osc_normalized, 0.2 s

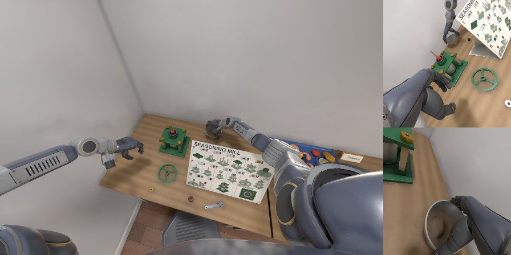R 627 -259 60, 0 0 -100, 91 41 0, 96, tips 16 -17 120, 21 114 119, 4 111 123, -13 108 121, -27 103 103. L 443 219 221, 0 0 -100, -59 81 1, 34, tips 15 -22 124, 24 -71 126, 7 -71 125, -10 -40 66, -21 -39 60. Base. Camera 108 -12 817, 61 -10 -79, -17 -99 0

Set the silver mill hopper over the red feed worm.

[0.000, 0.000, 0.035, 0.000, 0.000, 0.000, -1.00, -0.003, -0.012, -0.004, 0.001, -0.012, 0.002, -0.001, -0.015, -0.003, -0.001, -0.023, 0.008, 0.000, 0.000, 0.000, 0.000, 0.000, 0.000, 0.000, 0.000, 0.000, 0.30, 0.000, 0.000, 0.000, 0.000, 0.000, 0.000, 0.000, 0.000, 0.000, 0.000, 0.000, 0.000, 0.000, 0.000, 0.000, 0.000, 0.000, 0.000]
